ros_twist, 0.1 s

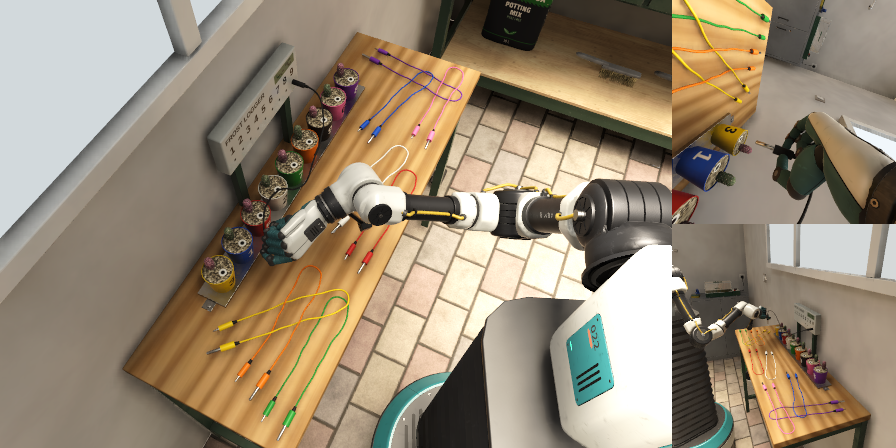R 544 -281 172, 91 -14 -40, 15 99 1, 1, tips 19 35 105, 18 57 107, 6 45 62, -10 43 55, -23 42 50. Base. Camera 363 194 1064, 4 -50 -86, -100 -6 -1

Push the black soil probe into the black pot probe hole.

twist: {linear: {x: 0.000, y: 0.000, z: 0.000}, angular: {x: 0.00, y: 0.00, z: 0.00}}
gripper: {position: 0.000}
thumb: {thumb_x: 0.000, thumb_y: 0.000, thumb_z: 0.000}
index: {index_x: 0.000, index_y: 0.000, index_z: 0.000}
middle: {middle_x: 0.000, middle_y: 0.000, middle_z: 0.000}
ring: {ring_x: 0.000, ring_y: 0.000, ring_z: 0.000}
little: {little_x: 0.000, little_y: 0.000, little_z: 0.000}
cmd_vel: {linear: {x: 0.000, y: 0.000}, angular: {z: 0.00}}
